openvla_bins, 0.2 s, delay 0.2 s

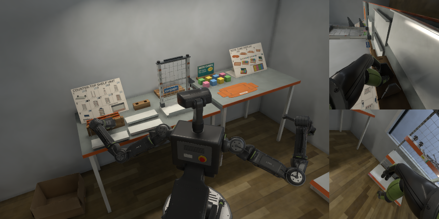R 838 169 1361, 14 81 57, 77 -45 45, 42, tips 15 18 124, 24 75 125, 6 75 125, -10 40 66, -21 39 59. L -421 136 1730, -24 26 94, -91 27 -31, 0, tips 15 -37 125, 23 -50 126, 6 -52 124, -10 -41 57, -22 -41 52. Base. Camera 1798, -7 -84 -53

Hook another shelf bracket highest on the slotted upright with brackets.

128 128 128 128 128 128 112 128 128 128 128 128 128 128 128 128 128 128 128 128 128 128 134 130 114 128 128 128 0 128 128 128 128 128 128 128 128 128 128 128 128 128 128 128 128 128 128
